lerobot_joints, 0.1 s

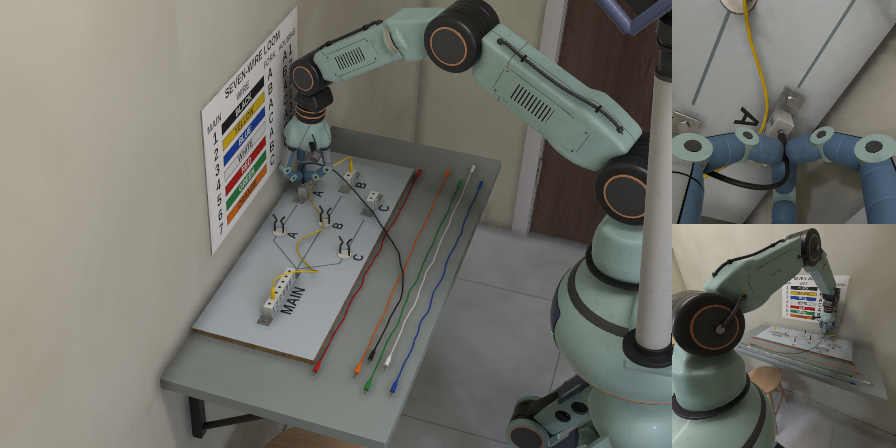R joints 14 52 66 4 49 -17, 625 -155 57, 10 0 -99, 99 1 10, 2, tips 0 -9 133, 8 6 133, -7 4 133. Torso joints 274. Base. Camera -9 1444 1254, 26 -75 -61, -94 -34 2
{"j1.pos": 14.0, "j2.pos": 51.8, "j3.pos": 66.1, "j4.pos": 4.5, "j5.pos": 48.9, "j6.pos": -17.4, "grip.pos": 1, "thumb_x.pos": 0.0, "thumb_y.pos": -9.4, "thumb_z.pos": 133.0, "index_x.pos": 8.3, "index_y.pos": 5.6, "index_z.pos": 133.4, "middle_x.pos": -6.6, "middle_y.pos": 4.0, "middle_z.pos": 132.6, "t1.pos": 274.3, "forward.pos": 0.0, "left.pos": 0.0, "turn_left.pos": 0.0}

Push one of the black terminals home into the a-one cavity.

{"j1.pos": 14.0, "j2.pos": 53.1, "j3.pos": 65.4, "j4.pos": 4.5, "j5.pos": 48.3, "j6.pos": -17.4, "grip.pos": 7, "thumb_x.pos": 0.0, "thumb_y.pos": 7.6, "thumb_z.pos": 119.1, "index_x.pos": -13.7, "index_y.pos": -7.5, "index_z.pos": 111.5, "middle_x.pos": 13.4, "middle_y.pos": -8.1, "middle_z.pos": 111.7, "t1.pos": 274.2, "forward.pos": 0.0, "left.pos": 0.0, "turn_left.pos": 0.0}
